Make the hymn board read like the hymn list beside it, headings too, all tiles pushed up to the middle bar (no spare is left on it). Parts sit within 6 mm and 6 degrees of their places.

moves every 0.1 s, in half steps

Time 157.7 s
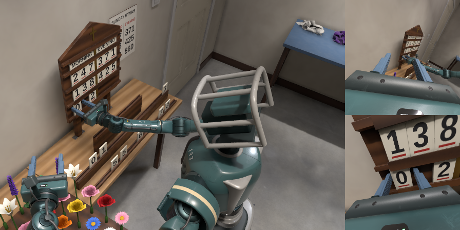C543 R421745513412500548548498588058e543750498 L432685388476504597597502524062e503701290

R521500532500514500500
R522500526500524502500
R522500528500522502500
R521498532500514500500
R518498529500508500500
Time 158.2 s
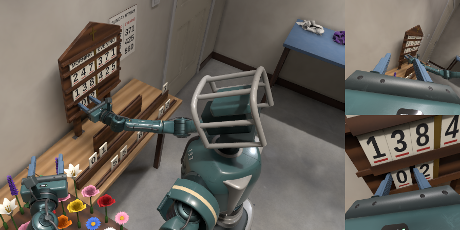C543 R427745521420500561561498580058e545751498 L432685388476504597597502524062e503701290

R512500518
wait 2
R500500502
hold
R504500499
R523504483
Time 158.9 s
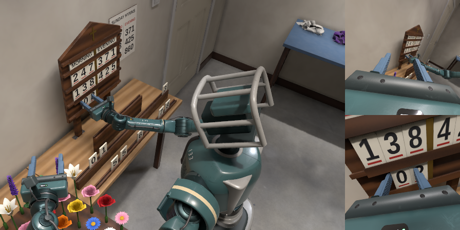C543 R429745523421499562562498579058e546751499 L432685388476504597597502524062e503701290

R545510464500500500504
R565524449500498500500
R576540445500494500500
R580548444500492500500
R580548444500492500500
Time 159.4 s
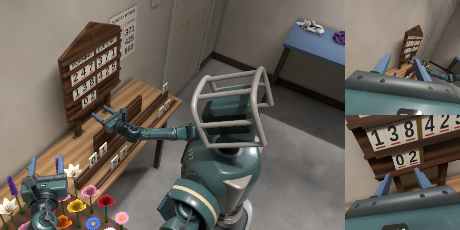C543 R446753510419500559559499581062e562761500 L432685388476504597597502524062e503701290

R580550442500492502500
R580550442500492502500
R582550442500492500500
R582550442500492500500e573512499
R582552442500492500500
